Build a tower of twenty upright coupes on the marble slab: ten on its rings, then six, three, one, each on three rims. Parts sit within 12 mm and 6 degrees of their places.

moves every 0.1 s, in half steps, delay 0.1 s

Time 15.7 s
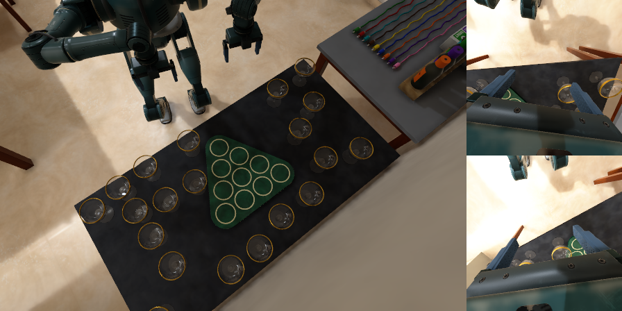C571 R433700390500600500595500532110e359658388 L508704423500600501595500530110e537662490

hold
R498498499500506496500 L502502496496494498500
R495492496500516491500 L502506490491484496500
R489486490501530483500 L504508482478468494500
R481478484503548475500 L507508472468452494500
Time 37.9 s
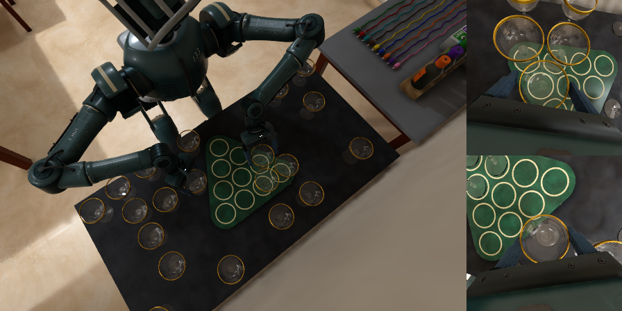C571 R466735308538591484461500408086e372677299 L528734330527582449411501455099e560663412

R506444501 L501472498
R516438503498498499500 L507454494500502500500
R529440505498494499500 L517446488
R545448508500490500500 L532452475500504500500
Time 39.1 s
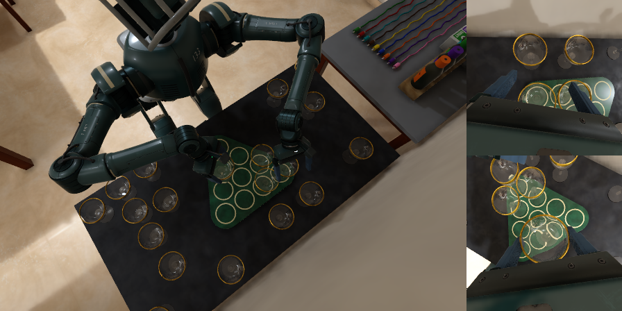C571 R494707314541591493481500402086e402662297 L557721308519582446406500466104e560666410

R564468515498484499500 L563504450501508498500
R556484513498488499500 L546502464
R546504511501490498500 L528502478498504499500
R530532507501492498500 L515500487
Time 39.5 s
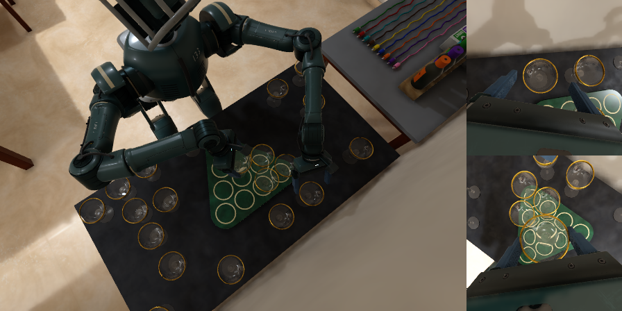C571 R507702318541591496491500400086e414661298 L569722299517582446404500471104e558671404

R515554505 L508500493
R504564502e507522494
R500562500e503520495
R498544499
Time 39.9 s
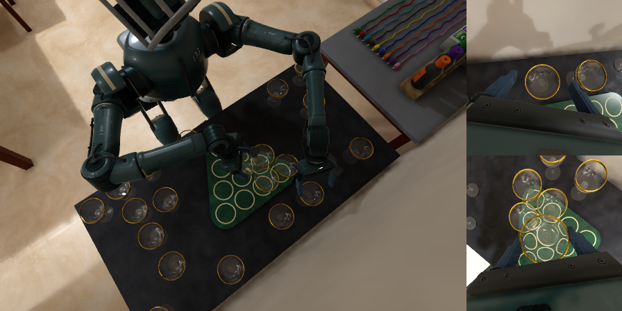C571 R510713318542591498494500400086e415665297 L570722298516582445404500472104e558672403

R497528501
R498512499
R500506500
R500502500
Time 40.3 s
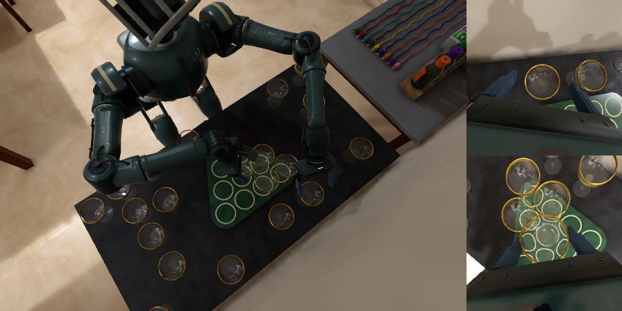C571 R510718318542591498494500400086e415667297 L570722298516582445404500472104e558672403

hold
hold
R499510502 L502510496
R499522502 L502524492
R497536501 L501540489502500501500
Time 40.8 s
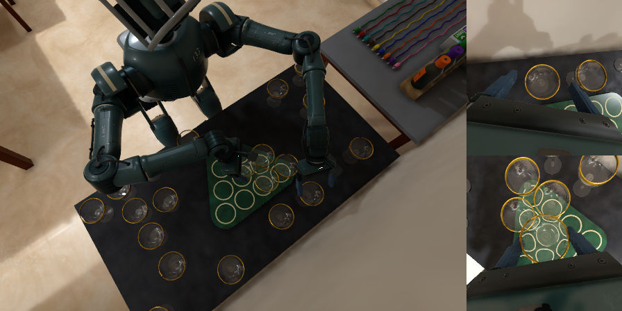C571 R510720319542591498494500400086e416668296 L570723297516582445404500472104e558673402

R497542501 L501548489
R499544502 L500548491
R499542502 L501542494
R500532500 L501530498
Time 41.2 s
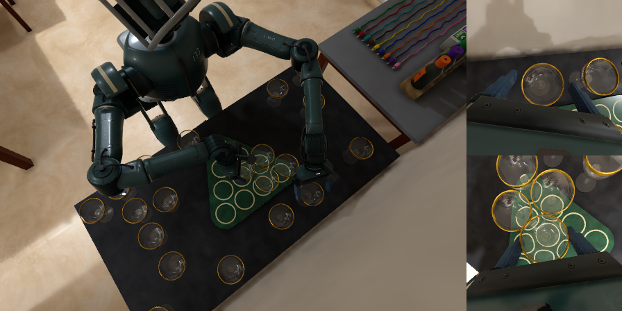C571 R510729319542591498494500400086e416672296 L570733295516582445404500471104e557678399

R500522500 L500516500501500498478
R500514500 L500508500
R500510500
hold
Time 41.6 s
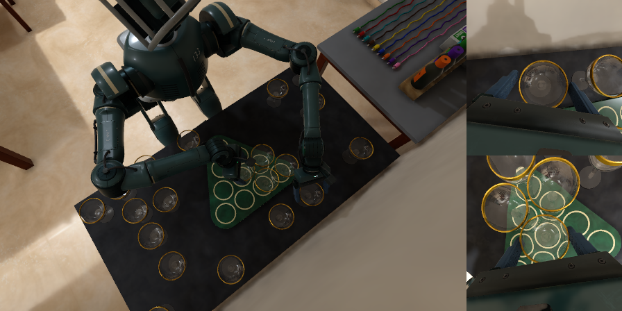C571 R510733319542591498494500400086e416674295 L570736295517582446404501471091e557679399

R498506499500500500513
hold
L500496500
R500498500 L500484500
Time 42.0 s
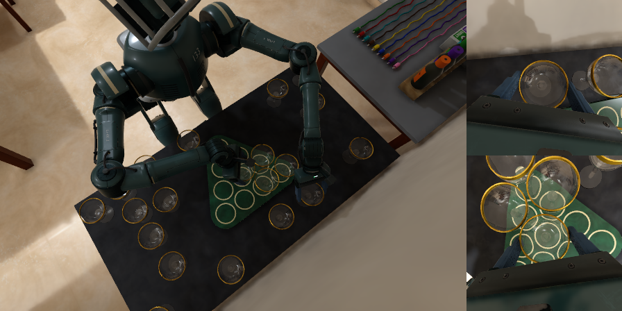C571 R510734318542591498494501400099e416675295 L571736295517582446404501471087e557679399

R499496502 L500466500
R499484502 L496440500
R498472499 L489420499498504499500e497458507
R493454497e489472504 L477406498500506500500
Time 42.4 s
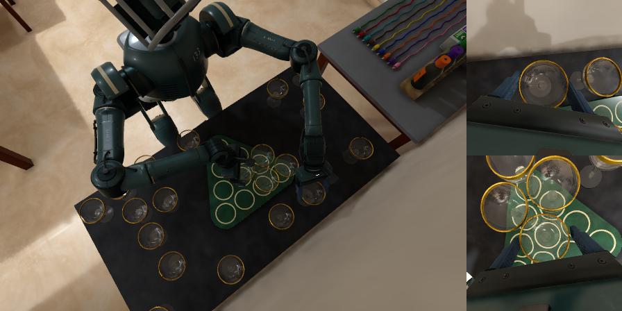C571 R510732319542591498494500400099e416673295 L570728295516582446404500472087e557673400

R484446492500502500500 L463400498500510500500
R462450487500506500500 L446402497500514500500
R441464479500508500505 L435412498500516500500
R421482471500510500500 L420430496500518500500
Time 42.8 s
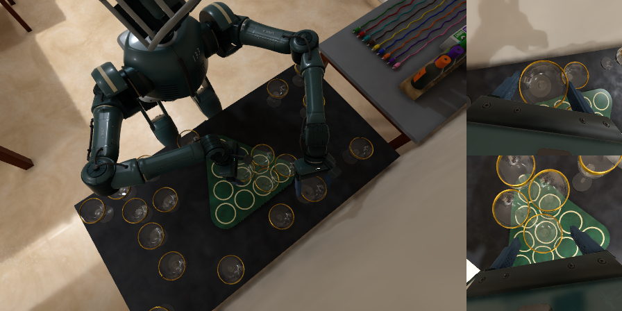C571 R502721316542591496490500400100e407668295 L559705295511582444402500481087e554664400

R410494466500512500500 L407446496500522500500
R404500464499514502500 L396466495499526502500
R404502465499514502500 L391478497499528502500
R404502465500514500500e398514518 L386484497500530500500
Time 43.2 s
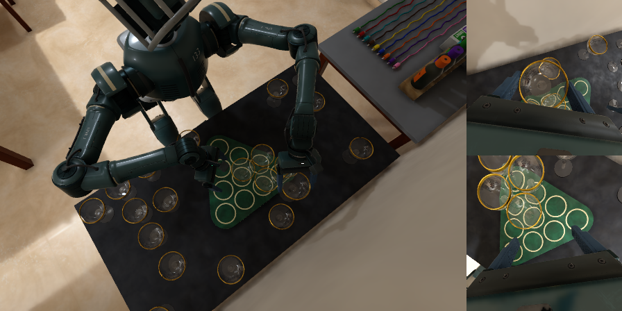C571 R485721309542591492482500402104e387671296 L541698294502582443400500496087e552660398

R404502465502514501500e399514526 L386488497500530500500
R404502465502514501500 L393498498500526500500
R404502465499512502500 L410512498499522502500
R404500464499512502500 L432538499499518502500
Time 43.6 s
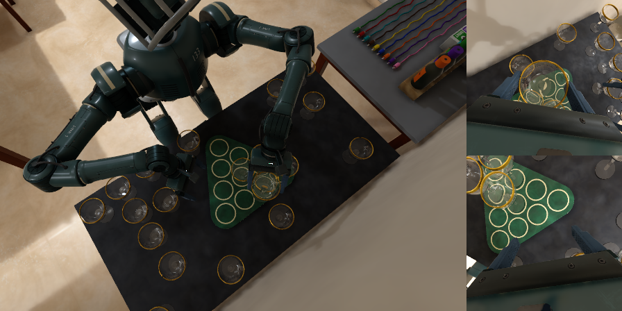C571 R465721302541591489472500404104e365675302 L518696293491582444401500516087e548659394

R406500465500514500500 L458564500500512500500
R412502467500514500500 L480582500e504526491
R422502472499512502500 L493582501e506524496
R443500480501508503500 L499564502
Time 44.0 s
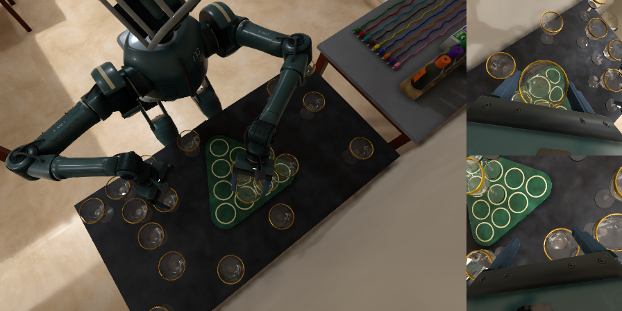C571 R446721294540590484464500407104e348682313 L510710293487582445403500523087e548664392

R466500488 L504540502
R484500492500502500500 L502520501
R491500496 L501510503
L500502500
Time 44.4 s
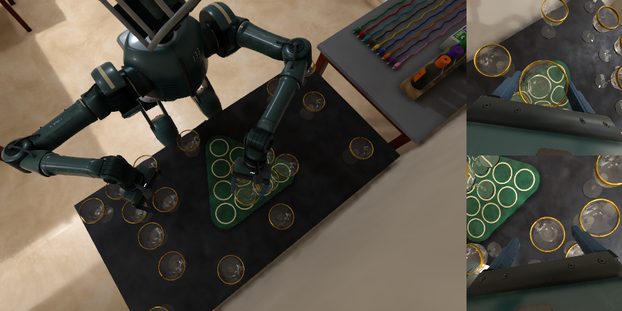C571 R439721292539591484461500408104e345684316 L511718293487582445403500523087e549667392

L500500500
hold
hold
R503512499 L500508500
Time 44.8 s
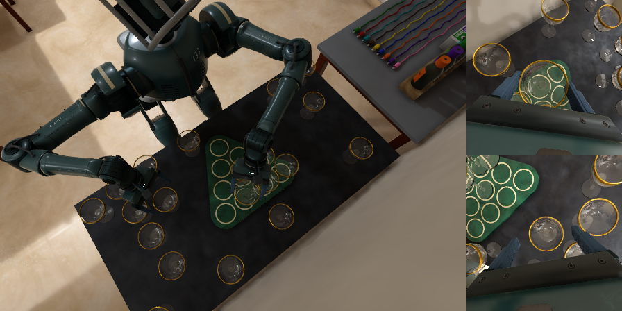C571 R439721292539591483461500408104e345684316 L511719293487582445403500523087e549667391

R505526498500502500500 L499520502
R507542499 L497536501499500502500
R507550499 L497544501
R505552498 L499546502
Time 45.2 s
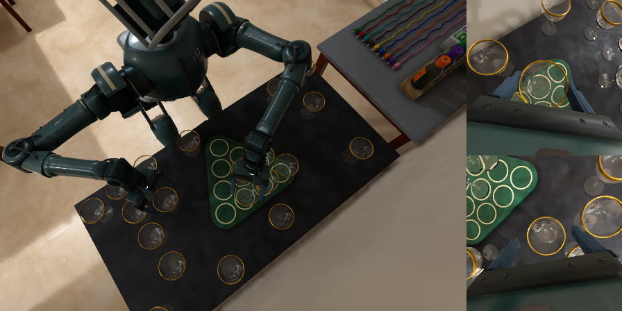C571 R440729291539591483460500408104e345685316 L510725293487582444403500523087e550670391

R503544499 L499540502
R500532500 L500532500
R500520500500500500478 L500526500
L500516500
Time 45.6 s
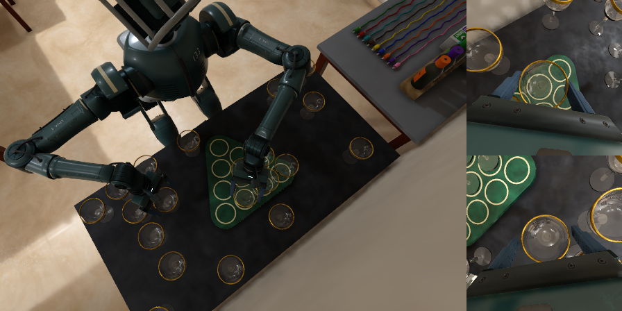C571 R440736291539591483460500408104e345686315 L510733293487582444403500523087e550673390

R500502500 L500508500
hold
L500504500500500500512
L500502500
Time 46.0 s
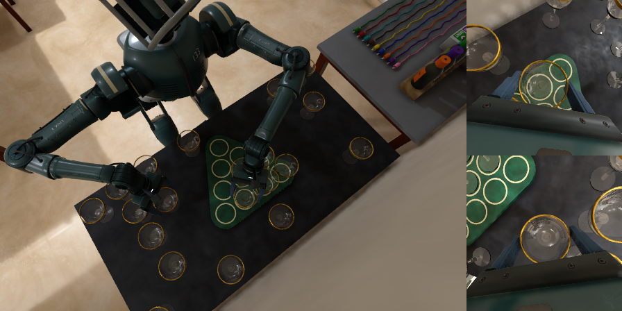C571 R440737291539591483460500408088e345686315 L510734293487582444403500523092e550674390

R500498500
hold
R500496500
R500484500
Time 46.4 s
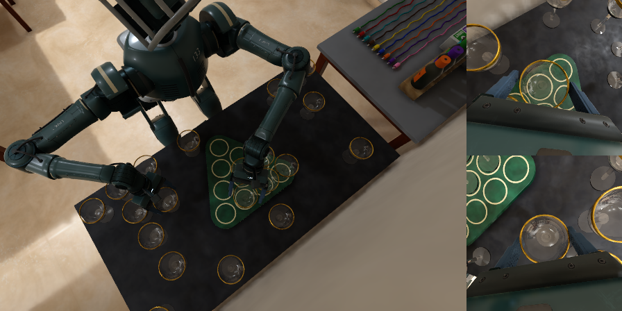C571 R440736291538591483460500408087e345686315 L510734293487582444403500523099e550674390

R502470501 L500496500
R508450502 L502486501
R516434503500496500500 L503472504
R537430506500492500500e533470473 L507460514503498499500
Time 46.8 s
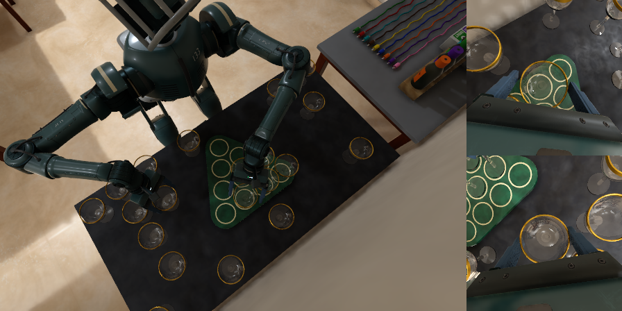C571 R442727291539591484461500408087e347684314 L510731293487582444403500523099e550673391

R556434513500490500500 L514454531507492499500
R576442518500486500500 L527460555512486497500
R587450521500482500500 L537474575517482497505e522458548
R594454522498482499500 L543490591519478498500e525460556
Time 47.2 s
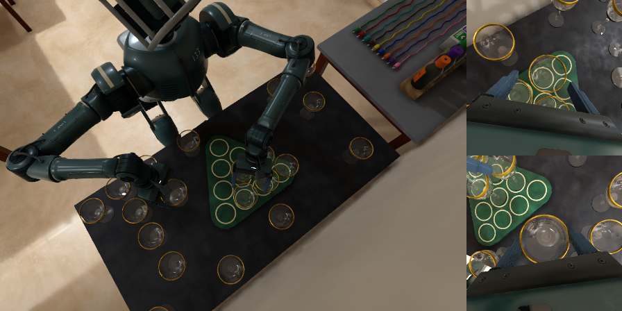C571 R456715295540591488470500404087e360675305 L515723304493586450401500514104e553665398

R594456522498482499500 L548498600521476499500
R593456524500482500500 L548500604521474499500
R594456522500482500500 L550502605520474500500
R589462522501484498500 L548502604517474501500
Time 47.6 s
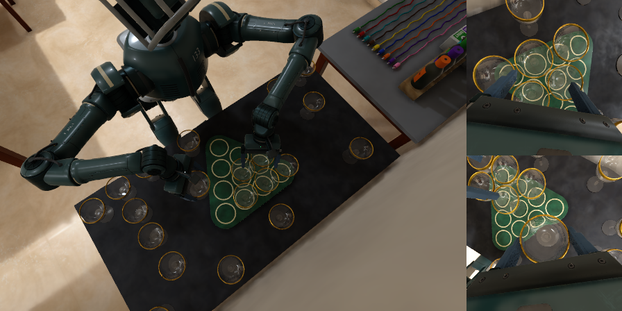C571 R476705300541591493483500401087e379667298 L525722325501592461400500496104e559660412

R583474521499484497500 L548502604515474501500e523490582
R563504516498486499500 L549502603513476502500e520496585
R546534511500490500500 L549500603513476502500e519502591
R526560506 L549500603510474502500e516510594
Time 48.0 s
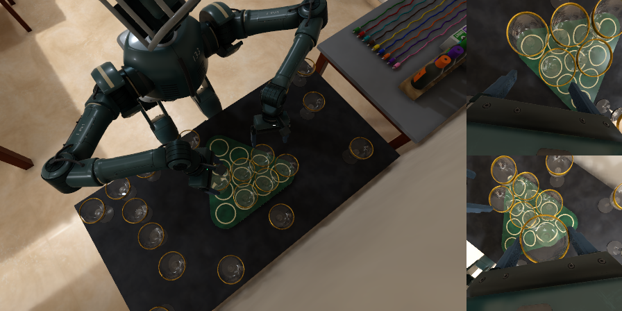C571 R490705304542591497493500400087e393665296 L535723347506595470402500478104e563659430

R509572504 L547500602508474502500e511516598
R499558502 L547500602506474501500e505524602
R497536501 L547500602505474503500e501534606
R498516499 L548500600504476502500e493542608
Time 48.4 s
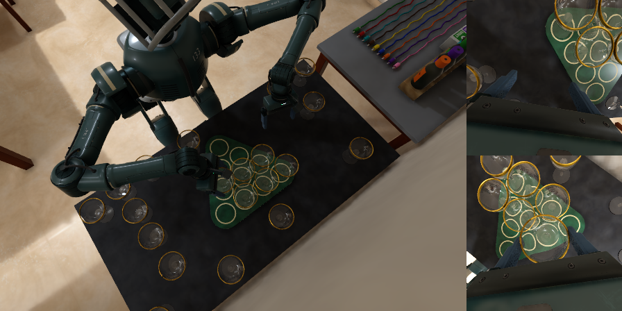C571 R491717304542591497493500400087e394669295 L545722368510596476408500460104e565664452

R498508499 L550502601502476501500
R500504500 L548500600501476498500
L550500601499474497500
L550500601499474497500
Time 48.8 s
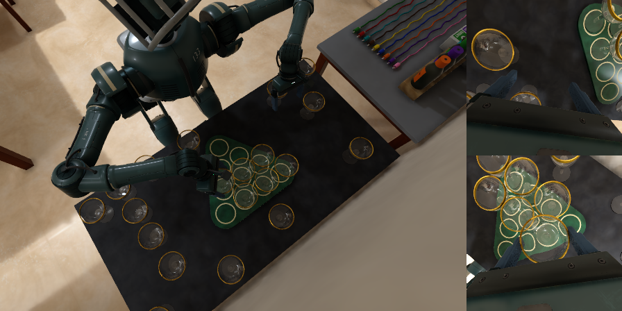C571 R491719304542591497493500400087e394670295 L554722389514596477417499445104e560678475

L550500601497474496500
L550498601496474494500
L550500601494474493500e432598565
L551500602494474493500e425594560
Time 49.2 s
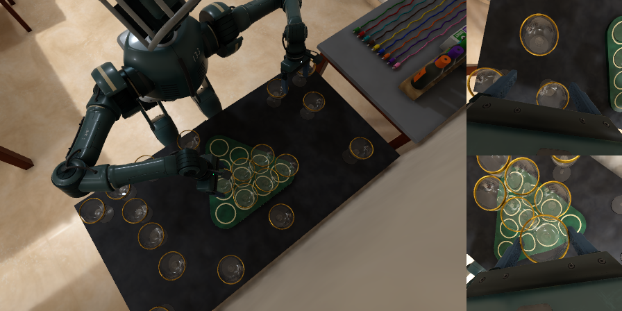C571 R491719304542591497493500400087e394670295 L564722410521595477428499430104e547698492

L551500599494476490500e422570554
L548500596494476488500e421540551
L543498587494478488500e428526541
L533498562497484492500e450514527
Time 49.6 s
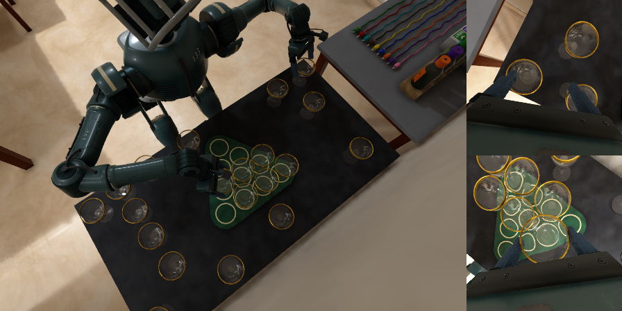C571 R491719304542591497493500400087e394670295 L574722431532592476442499419104e531710503

L520500538498490495500e467506518
L511500519e484496510
L505500509499498497500e487492509
L503500504
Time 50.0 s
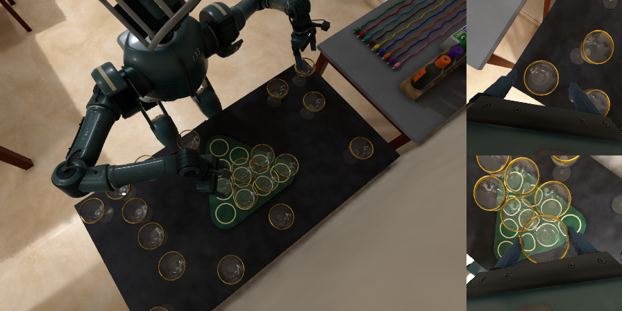C571 R491719304542591497493500400087e394670295 L576722435535591476444500417104e526710505

hold
hold
hold
R497508501 L503510499
R497520501 L505524498
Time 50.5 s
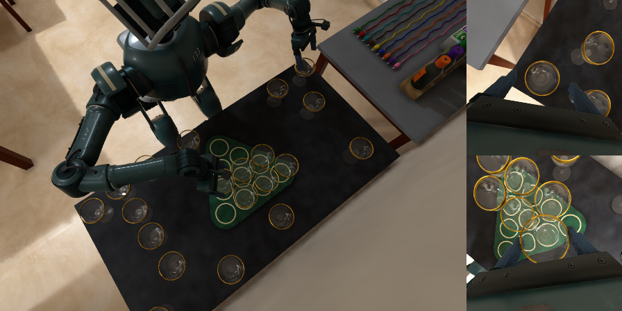C571 R491719304542591497493500400087e394670295 L576723435535591476445500417104e525709506

R497536501501498498500 L506540496
R499544502 L506548496
R499546502e501512498 L504550497e486508502
R499538502 L503542499
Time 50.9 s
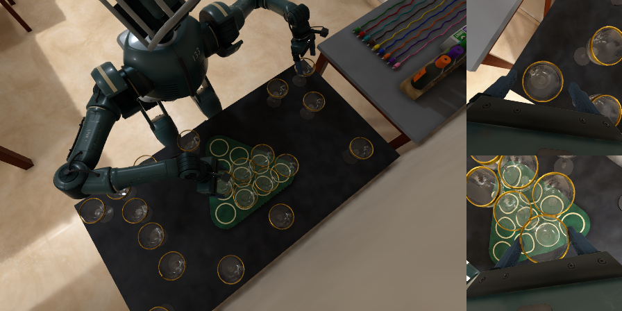C571 R491728305542591498494500400087e394673294 L578732434535591477445500417104e522710507

R499530502 L503530499500500500500
R498522499 L500516500500500500478
R498516499 L500508500
R500510500 L499504502
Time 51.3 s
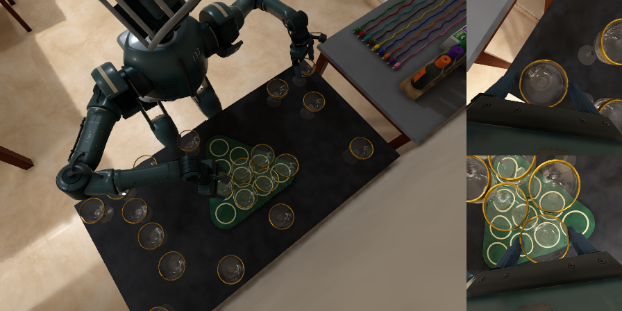C571 R491733305542591498494500400087e394675294 L578737434535591477445500417093e521711507

hold
R500502500500500500512
L500500500
hold
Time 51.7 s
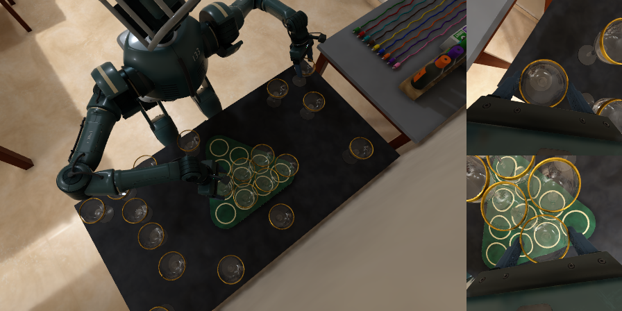C571 R491734305542590498494501400097e394675294 L578737434535591476445500417086e521711508

hold
L500496500
L500484500
R500496500 L501468498
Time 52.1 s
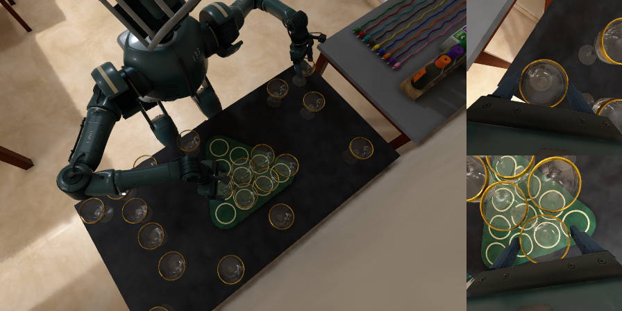C571 R491734305542591498494500400099e394675294 L578735434535591477445500417086e521710507

R500484500 L496446494e525494490
R498470499500502500500 L493426488e542488482
R488454497499504502500 L483412474500504500500e555478477
R474446494499508502500 L473412463500506500500e566468469
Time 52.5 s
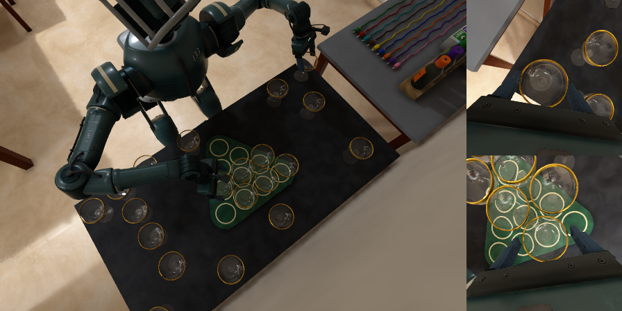C571 R490728305542591497493500400099e393673294 L576722431535591476444500417086e529708504

R451452490499518502500 L463412452500508500500
R429468486501526503505 L457422442500510500500
R409482481502532505500 L450436432500510500500
R397494480502536505500 L444452427499512502500
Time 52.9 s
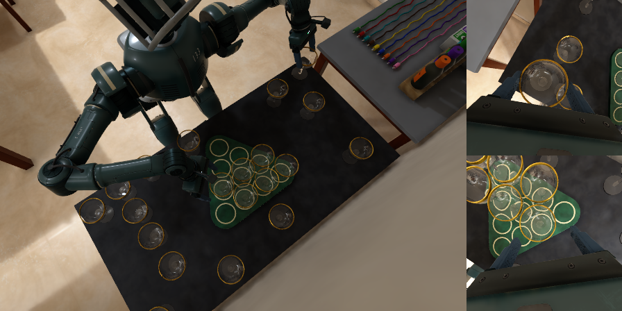C571 R476720302539591490476500403104e380671297 L567705420533591475439500421086e544697496

R392502480503536508500 L440468421499514502500
R392502480504536506500e414514537 L436482416499514502500
R392502480504538506500 L433490413498514499500
R392500480504538506500 L431492412498514499500
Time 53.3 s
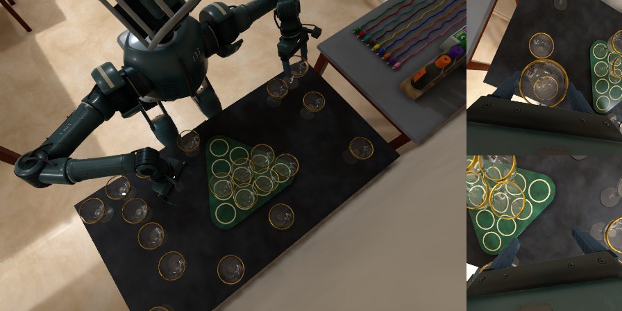C571 R453721297532593483451501413104e361675304 L554700402530591471431500427086e556684483

R392500480504536506500 L431492412500514500500e543428414
R392500480504536506500 L433492413499514502500e531426406
R392500480504538506500 L433490413499514502500e524428403
R392500480504538506500 L433490413499516502500e515434394
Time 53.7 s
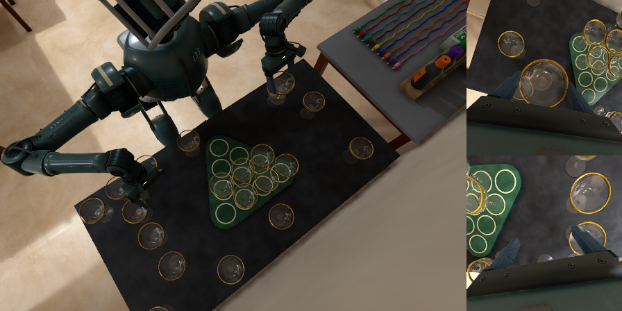C571 R431721293523595478429501429104e345683316 L540699384527591468425500434086e563668463

R392500480505538504500 L432490410500516500500e507438391
R392502480505536504500 L433490413498514499500e497446390
R392502480506538505500 L433490413498514499500e488452390
R392500480506538505500 L433490413499514502500e479458395
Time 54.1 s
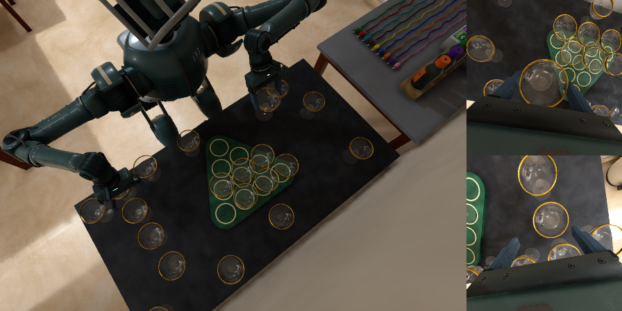C571 R408721289514596476413501451104e335692329 L526697365524591466418500443086e563656440

R392500480505538504500 L434490411499516502500e472464396
R394500481505536503500 L435492414498514499500e467472401
R399500483505534503500 L438500420498514499500e466480409
R410500484505530503500e485506541 L446516432500512500500e470492424
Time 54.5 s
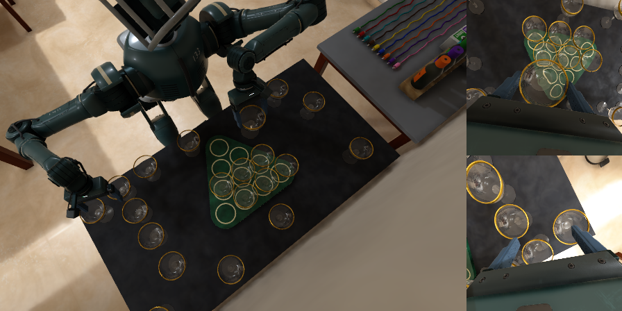C571 R383721284506597478402501479104e330699340 L511696346520591464412500452086e556650418

R436500490504522502500e489492528 L463542452499508502500
R461500493501514503500e491488518 L477566469497504501500
R482500496499508502500e496490509 L489582486
R490500498e497490505 L496582498500502500500
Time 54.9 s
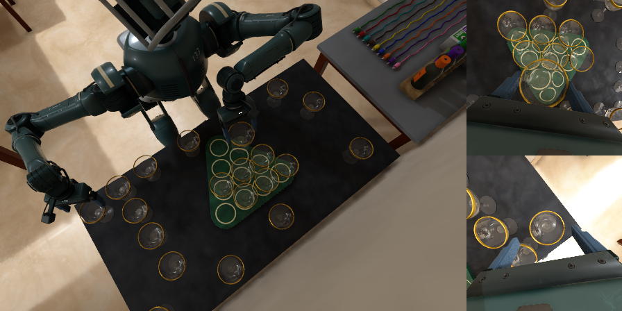C571 R376721283503598479401500488104e328698345 L507708340519591462411500455086e554654408

L499562502
R500500500500500500500 L501538503
L499520502
L500510500
